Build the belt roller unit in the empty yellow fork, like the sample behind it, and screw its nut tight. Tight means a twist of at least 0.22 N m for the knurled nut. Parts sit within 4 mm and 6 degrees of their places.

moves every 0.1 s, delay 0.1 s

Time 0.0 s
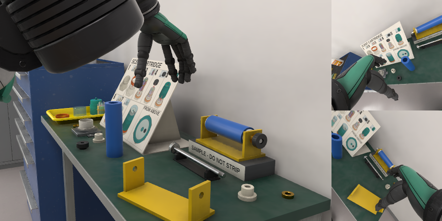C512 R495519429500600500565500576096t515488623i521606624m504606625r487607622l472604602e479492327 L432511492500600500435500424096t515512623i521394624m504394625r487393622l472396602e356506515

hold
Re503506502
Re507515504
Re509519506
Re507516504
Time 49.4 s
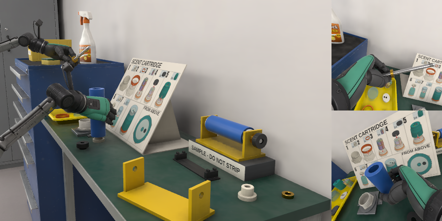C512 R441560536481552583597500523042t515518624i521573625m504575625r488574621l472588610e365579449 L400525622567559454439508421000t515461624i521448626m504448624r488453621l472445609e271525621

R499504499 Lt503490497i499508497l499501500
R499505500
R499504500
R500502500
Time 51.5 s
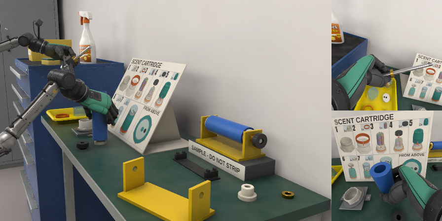C512 R444562532486576563597500522040t515518624i522572625m504576626r488574621l472588610e377576446 L400525622567559454439508421000t515461624i520448626m504448624r488453621l471447609e271525621

R509500478483500496500
R508502480483500496500
R507503484483500496500
R505506489483500497500
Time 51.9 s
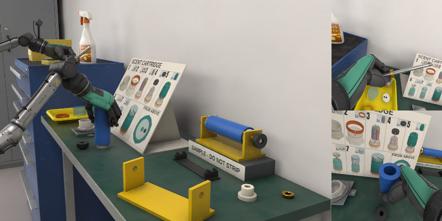C512 R448562521491591541598499522039t517519624i521571625m504576626r488573621l472588610e385571441 L400525622567559454439508421000t515461624i520448626m504448624r488453621l471447609e271525621

R503509494482500497500
R501512500482500497500
R500515505482500497500t496527493m500489497
R499516509482500497500
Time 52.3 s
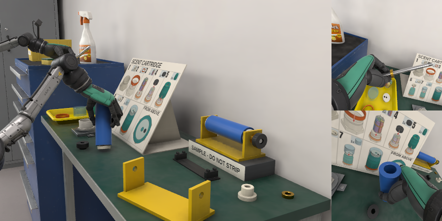C512 R449564520497598519598499522038t519520624i521571625m505575625r488572621l472588610e393566441 L400525622567559454439508421000t515461624i520448626m504448624r488453621l471447609e271525621

R498515511482500497500
R497511512483500496500t497526492i499488497m500486496r501494499
R496508512484500496500
R496508511484500496500
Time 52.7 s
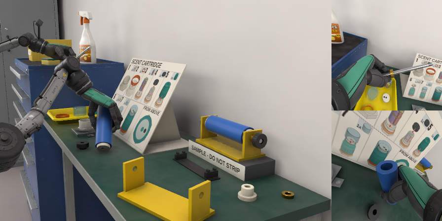C512 R449570523502600494598500522031t516524624i521566624m504573625r488574621l472588610e401562447 L400525622567559454439508421000t515461624i520448626m504448624r488453621l471447609e271525621

R497509511484500496500
R497510510484500496500
R497510509484499497500t499526492i500491498
R498509509484499497500e502500524
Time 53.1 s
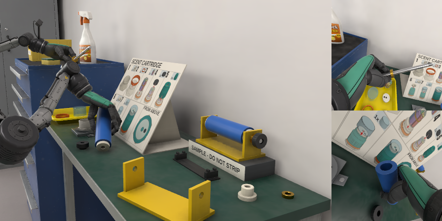C512 R448574526507595471598499522030t516523624i520565624m504572625r488574621l472588610e405560456 L400525622567559454439508421000t515461624i520448626m504448624r488453621l471447609e271525621

R499508509485499496500e477522537
R498508506487500497500e466530537
R496508502490501498500e471523527
R499503500494501498500e487509512
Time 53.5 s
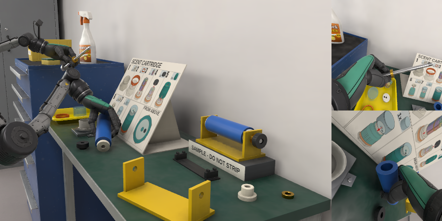C512 R447578528511587452598500522029t516524624i521564624m504571625r488574621l472588610e399567468 L400525622567559454439508421000t515461624i520448626m504448624r488453621l471447609e271525621

R500500500
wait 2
R499499500t499521494i500495499m501491498r500495499
Rt499508498i500498499m500497499r500498500
Rt500499500i500501500m500501500r500501500
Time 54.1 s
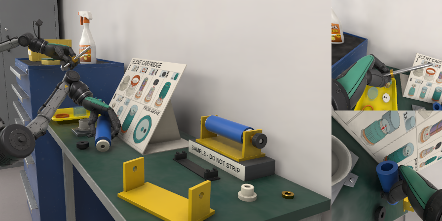C512 R447579528512585449598500522029t516524624i521564624m504571625r488574621l472588610e395569472 L400525622567559454439508421000t515461624i520448626m504448624r488453621l471447609e271525621

Rt500499500i500501500
Rt500499500i500502500m500502500r500502500l500502499
Rt499499500i500502500m500502500r500503500l500503499 Lt502491497l499501500
Rt499496500i500506500m500505500r500505500l500506498
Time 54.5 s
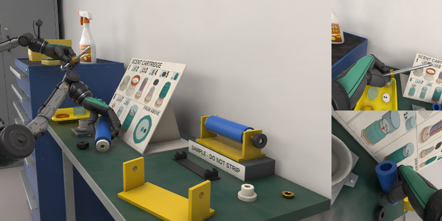C512 R447579528512585449598500522034t516521624i521566624m504573625r488575621l472588610e395569472 L400525622567559454439508421000t515461624i520448626m504448624r488453621l471447609e271525621

Rt499489500i500516501m500511500r500510500l500510496
Rt499484500i499522500m500514500r500512500l499512495 Ll501502500
Rt499485499i499520499m500509500r500508500l500508497
Rt499494500i500508500m500503500r500502500
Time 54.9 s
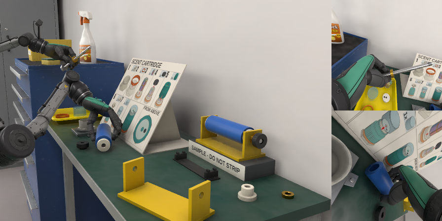C512 R447578528512585449598499522057t515511624i521582625m504584625r488585621l473596607e396569472 L400525622567559454439508421000t515461624i520448626m504448624r488453621l470448609e271525621

Rt500501500i500498500l500501500
Rt500504501l500499501
Ri500496500l500497502
Rl500496502
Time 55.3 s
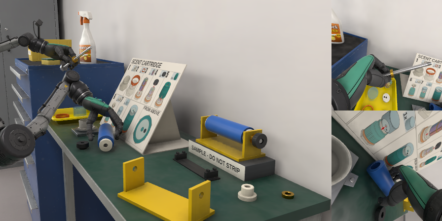C512 R447578528512585449598500522067t515506624i521588625m504587625r488587621l472600605e396569472 L400525622567559454439508421000t515461624i520448626m504448624r488453621l471449609e271525621

R500499499504500501500t500501500l500496502
R500499498510500502500l500497501
R501499496517500504500l500497501
R501498495521499504500l500497501
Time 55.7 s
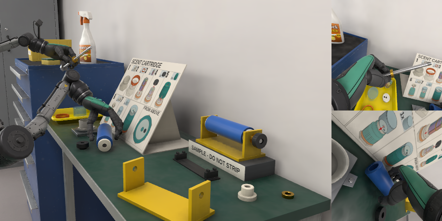C512 R447579528510589455598500522064t515507625i521586625m504587625r488587621l472595607e395570471 L400525622567559454439508421000t515461624i520448626m504448624r488453621l471449609e271525621

R501498494524500505500l500496502
R501499494525500505500
R501500494525500505500l500497501
R501500494524500505500
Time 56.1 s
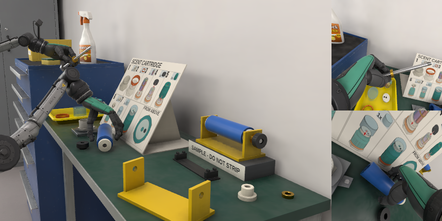C512 R447579528504599485598500522064t515507625i521586625m504587625r488587621l472591609e388574464 L400525622567559454439508421000t515461624i520448626m504448624r488453621l471449609e271525621

R501500494524500506500l500499500
R501500495525500506500
R501501495525500505500
R501501494524500505500
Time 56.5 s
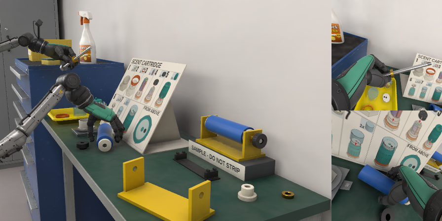C512 R448579527495598520597500523064t515507625i521586625m504587625r488587621l472589609e378578459 L400525622567559454439508421000t515461624i520448626m504448624r488453621l471449609e271525621

R501501495520501504500e481503487
R501501496515501503500e490500482
R500501498509500501500e496499485
hold
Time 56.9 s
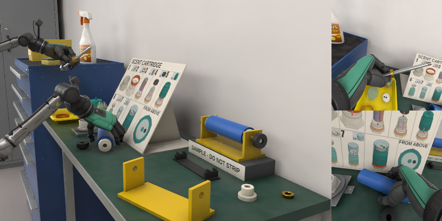C512 R448579526490588546598500522064t515507625i521586625m504587625r488587621l472589609e370579454 L400525622567559454439508421000t515461624i520448626m504448624r488453621l471449609e271525621

Rr499500501
hold
R499501500500500501500t500501500i500497500m500498500r499497501l500497500
Rt500504500i500494500m500495500r500495500l500494500
hold
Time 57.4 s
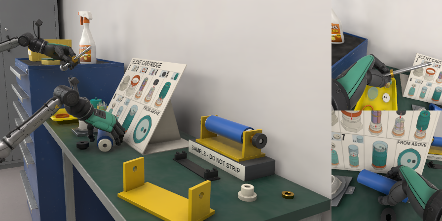C512 R448578526490586549597499522064t515508625i521586625m504586625r488587622l472588609e369579452 L400525622567559454439508421000t515461624i520448626m504448624r488453621l471449609e271525621

Rt500504500i500495500m500495500l500495500
R499501500t500504500i500495500m500495500r500495500l500495500
Rt500504500i500495500m500495500l500494500
Rt500504500i500501500m500495500r499495500l500495500
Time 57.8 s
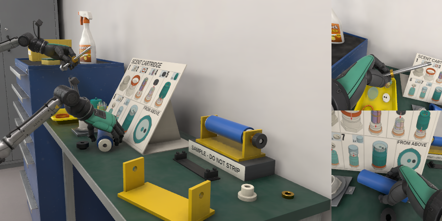C512 R448579526490586549597499522053t515512625i521580625m504580625r488583621l472581609e369579452 L400525622567559454439508421000t515461624i520448626m504448624r488453621l471449609e271525621

Rt500504500i500502500m500495500r499495500l500495500
Rt500504500i500502500m500495500l500495500
Rt500499500m500495500r500495500l500495500
Rt500505499i500497500m500499499r500494500l501500500
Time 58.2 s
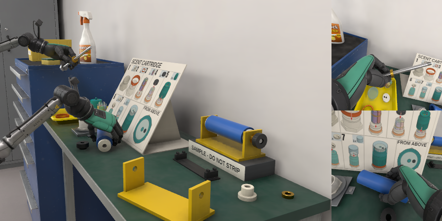C512 R448578526490586549597499522047t515515625i521580625m504575625r488579621l472575609e369579452 L400525622567559454439508421000t515461624i520448626m504448624r488453621l471449609e271525621

Rt501517497i500491499m500496498l500502500
Rt502529493i500486498m500494498l500502500
Rt502530492i500486497m500491497r499499501
Rt503529492i500483497m500488497r499497501l500499500
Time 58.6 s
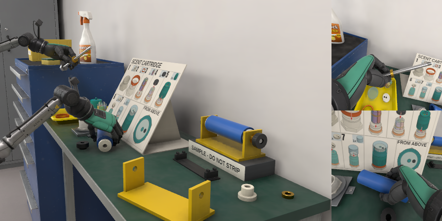C512 R448579526490586549597499522043t515519624i521578625m504575625r488575621l472574609e369579452 L400525622567559454439508421000t515461624i520448626m504448624r488453621l471449609e271525621

R499499500m500487497r499496500l500497500 L499499498502502500500
R499498500i499482497 L499500495503504501500
R500495500498500500500l500498500 L498502491506508503500
R500490501496500500500 L497502487508512504500
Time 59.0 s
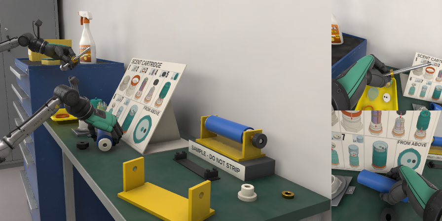C512 R448578526490587549597499522042t515520624i521578625m503574625r487573622l472572609e369579452 L400525621565560454437509423000t515461624i520448626m504448624r488453621l471449609e271525621

R500485501492500498500 L497503484511517505500
R499482501488500497500t502529492m501489497r501498500l500498500 L497504482512520505500
R500480501485500497500 L497505480511522505500
R501479500484501497500 L496506480510522505500
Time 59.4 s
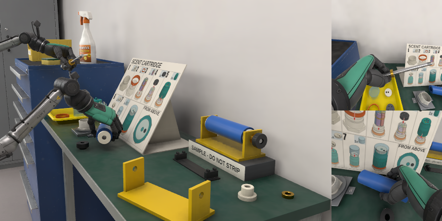C512 R448574526491591540597500522041t515519624i520577625m503574625r487572622l472571609e376578453 L398527615551571450421514440000t515461624i520448626m504448624r488453621l471449609e273524621

R504475495485502497500 L497505480509523505500
R508469490489503497500t501529492l500501500 L497505480508524505500e519499501
R513462483493504498500 L497505479506524505500
R517457477496505499500 L496506479504524505500
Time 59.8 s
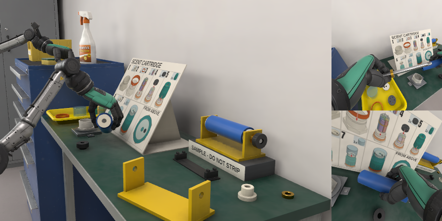C512 R450565524496598521598499520041t516519624i520577625m503574625r488571622l472571609e388573456 L396531607529580447406514470000t515461624i520448626m504448624r488453621l471449609e280525621

R520454472499506500500 L496507479503525505500
R522455469500508500500r500498499l500499500 L497506480502525505500
R523458466500510500500 L498506479500525505500
R524462464500513499500e527473484 L497506479498524505500
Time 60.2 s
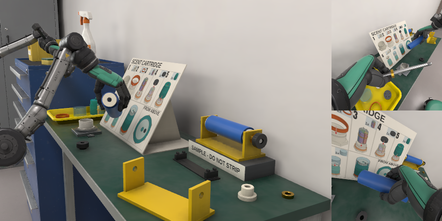C512 R458548513499598518599499511041t515519624i520577625m504574625r488571622l472572609e400566459 L394534598504584446400508505000t515461624i520448626m504448624r488453621l471449609e290526621

R526469461500516499500e523470469 L497508479497524505500
R526477458501520499500e517471464 L497507480496524504500
R526486457502523499500e508480471 L497507479494524504500
R524495459502525499500e503488479 L497508479492524505500
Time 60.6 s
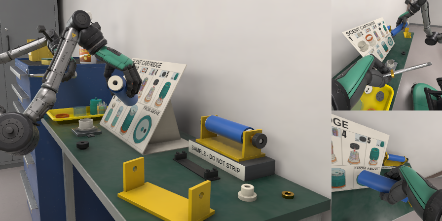C512 R467536500502598518600499493041t515519624i520577625m504574625r488571621l472571609e409554450 L393537591483582445406503534000t515461624i520448626m504448624r488453621l471449609e302527618

R519505465502526499500e498496484 L497508479491523505500
R513514472502526499500e494500485 L497508480490522505500
R504520483502523499500e492501484 L497507482490520504500
R498522493502520499500e492498482 L497505484491517503500t501490497i500507497l500502500
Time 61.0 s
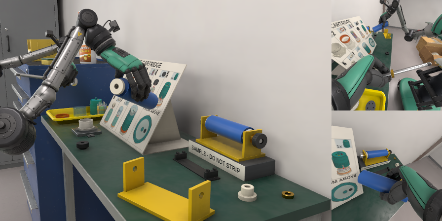C512 R477536485510598519591499459041t515519624i520577625m504574625r488571621l472571609e409552442 L391540583460574446422503562000t515461624i520448626m504448624r488453621l471449609e315529613

R494519500502514499500e495496483 L498504488493512503500
R493513504502509499500e497495486 L498502492495508502500
R494507504501504500500e499496492 L499501496
hold
